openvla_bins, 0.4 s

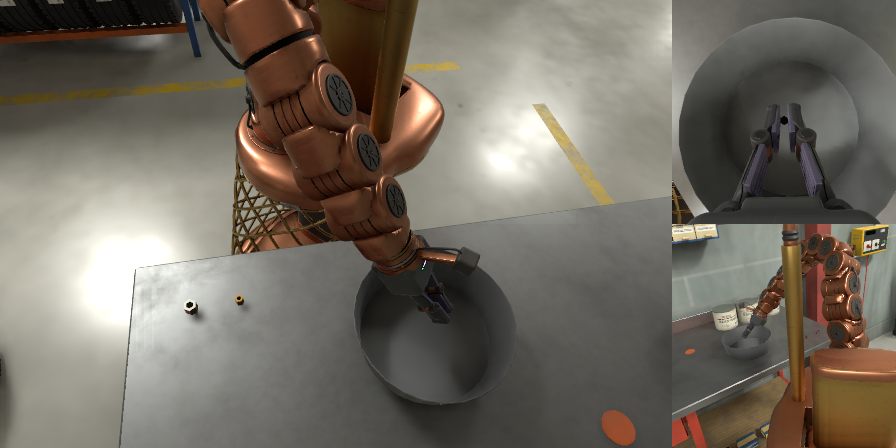R 157 130 643, 54 67 51, -40 74 -54, 8. Camera 687, 4 -57 -82

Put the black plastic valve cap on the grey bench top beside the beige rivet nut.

80 110 110 128 125 124 14
